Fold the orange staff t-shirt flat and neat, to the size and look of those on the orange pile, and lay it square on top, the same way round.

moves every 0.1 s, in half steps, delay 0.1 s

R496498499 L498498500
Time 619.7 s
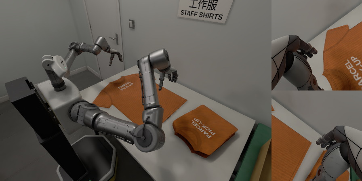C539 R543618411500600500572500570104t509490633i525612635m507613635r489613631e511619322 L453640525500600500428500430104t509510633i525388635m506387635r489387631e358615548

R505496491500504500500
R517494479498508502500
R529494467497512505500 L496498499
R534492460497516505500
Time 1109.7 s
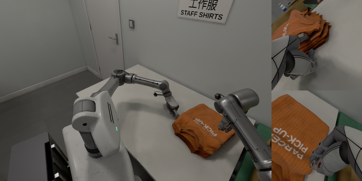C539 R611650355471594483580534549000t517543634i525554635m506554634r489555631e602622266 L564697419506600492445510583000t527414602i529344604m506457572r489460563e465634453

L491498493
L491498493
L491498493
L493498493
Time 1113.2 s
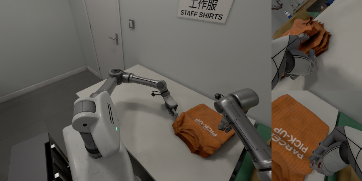C539 R611650355471594483580534549000t517543634i525554635m506554634r489555631e602622266 L562693415509599486446517582000t527414602i529345604m506457572r489460563e460633454

L516492497511500506500
L516494499509500505500
L516498499507500503500
L516500499
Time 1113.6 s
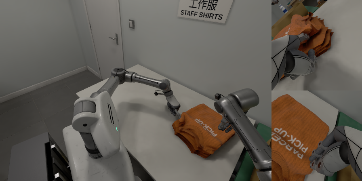C539 R611650355471594483580534549000t517543634i525554635m506554634r489555631e602622266 L565692415505600493445508583000t527414602i529345604m506457572r489460563e466630453

L516502499
L514502502
L513502502
L511502502
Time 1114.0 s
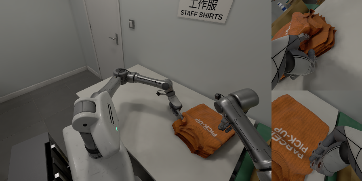C539 R611650355471594483580534549000t517543634i525554635m506554634r489555631e602622266 L568692415504600494445507583000t527414602i529345604m506457572r489460563e469631452

L509502503
L506500501
L504500501
L504500501
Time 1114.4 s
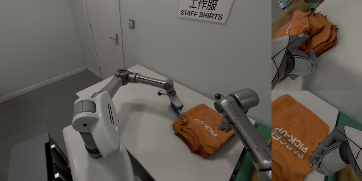C539 R611650355471594483580534549000t517543634i525554635m506554634r489555631e602622266 L570693416504600494445507583000t527414602i530345604m506457572r489460563e471632452

hold
hold
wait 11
L500500498
L500502500
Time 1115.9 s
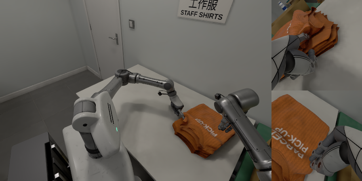C539 R611650355471594483580534549000t517543634i525554635m506554634r489555631e602622266 L571693417504600494445507583000t527414602i530345604m506457572r489460563e472632452

L500504500500500502500
L500504498502500502500
L500506498502498502500
L500506498502498502500
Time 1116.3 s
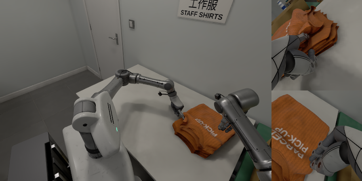C539 R611650355471594483580534549000t517543634i525554635m506554634r489555631e602622266 L571694417503600495445506584000t527414602i530345604m506457572r489460563e472633451

L500506498
L500506498502500502500e513498496
L500506498
L500504500502500502500
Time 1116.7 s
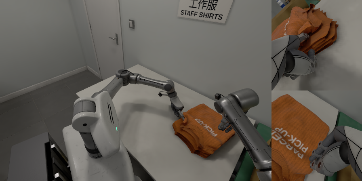C539 R611650355471594483580534549000t517543634i525554635m506554634r489555631e602622266 L571696417502600496445505583000t527414602i530344604m506457572r489460563e473633451

L500506500
L500504498502500502500
L500502498
hold
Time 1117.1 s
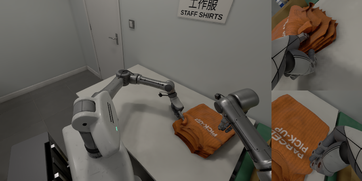C539 R611650355471594483580534549000t517543634i525554635m506554634r489555631e602622266 L571697417502600496445504584000t527414602i530344603m506457572r489460563e474633451

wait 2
L498500498502498502500
L498500498504498501500
L496500499
L495502497504500501500
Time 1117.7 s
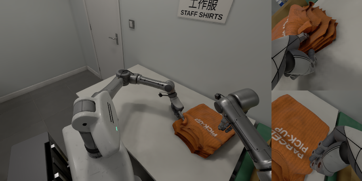C539 R611650355471594483580534549000t517543634i525554635m506554634r489555631e602622266 L571697417502600497445503583000t527414602i530343603m506457572r489460563e473632451

L493502497
L493502497504500501500
L493500497
L493500497
